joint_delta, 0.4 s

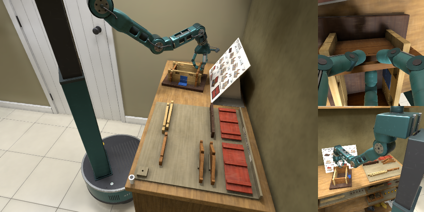R joints 3 44 64 5 -77 158, 642 -44 120, -12 -16 -98, -95 -28 16, 20, tips 0 -18 151, 15 9 152, -16 9 150. Torso joints 696. Base. Camera -66 -976 704, 32 72 -62, 91 -41 0

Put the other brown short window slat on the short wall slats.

R501504506500490500502t500499500i501501500m500500500 B500500500
